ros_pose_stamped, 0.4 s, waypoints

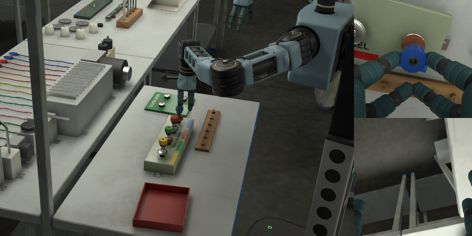R 426 -205 284, 0 0 -100, 0 100 0, 112, tips 19 -66 131, 19 66 131, -19 66 131, -19 -66 131. L 420 279 102, 0 0 -100, 48 -88 0, 21, tips 19 19 130, 19 -19 131, -19 -6 127, -19 6 127. Base. Camera -331 1830 981, 40 -79 -47, -88 -48 6
right_pose: {position: {x: 0.4260, y: -0.2046, z: 0.2845}, orientation: {x: 0.000, y: -1.000, z: 0.000, w: 0.001}}
right_gripper: {position: 0.1117}
right_thumb: {thumb_x: 0.0186, thumb_y: -0.0658, thumb_z: 0.1312}
right_index: {index_x: 0.0186, index_y: 0.0657, index_z: 0.1312}
right_middle: {middle_x: -0.0186, middle_y: 0.0657, middle_z: 0.1312}
right_ring: {ring_x: -0.0186, ring_y: -0.0657, ring_z: 0.1312}
left_pose: {position: {x: 0.4197, y: 0.2787, z: 0.1020}, orientation: {x: -0.968, y: -0.249, z: -0.002, w: 0.001}}
left_gripper: {position: 0.0213}
left_thumb: {thumb_x: 0.0185, thumb_y: 0.0187, thumb_z: 0.1304}
left_index: {index_x: 0.0186, index_y: -0.0188, index_z: 0.1311}
left_middle: {middle_x: -0.0186, middle_y: -0.0060, middle_z: 0.1269}
left_ring: {ring_x: -0.0186, ring_y: 0.0058, ring_z: 0.1269}
base: {forward: 0.0000, left: 0.0000, turn_left: 0.000}

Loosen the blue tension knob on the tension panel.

right_pose: {position: {x: 0.4259, y: -0.2047, z: 0.2844}, orientation: {x: 0.000, y: -1.000, z: 0.000, w: 0.000}}
left_pose: {position: {x: 0.4363, y: 0.2690, z: 0.1026}, orientation: {x: -0.683, y: -0.731, z: -0.001, w: 0.001}}
left_gripper: {position: 0.0067}
left_thumb: {thumb_x: 0.0186, thumb_y: 0.0058, thumb_z: 0.1257}
left_index: {index_x: 0.0186, index_y: 0.0022, index_z: 0.1225}
left_middle: {middle_x: -0.0186, middle_y: 0.0013, middle_z: 0.1227}
left_ring: {ring_x: -0.0186, ring_y: -0.0015, ring_z: 0.1227}
base: {forward: 0.0000, left: -0.0001, turn_left: 0.000}
